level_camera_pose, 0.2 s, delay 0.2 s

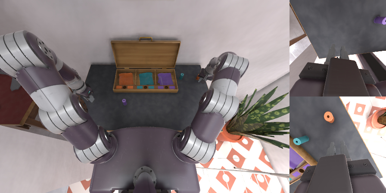R 448 687 542, 10 97 20, 91 -1 -42, 20. L -355 624 342, 1 100 0, 94 -1 -35, 19. Base. Head 0 60. Camera 1577, 0 87 50, 100 0 0
R612672385510597520591499458020 L411656335501600500594499465019 B500500500 E500500

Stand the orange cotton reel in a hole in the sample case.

R616673385511597519588499452020 L411656335500600499594500465019 E500499
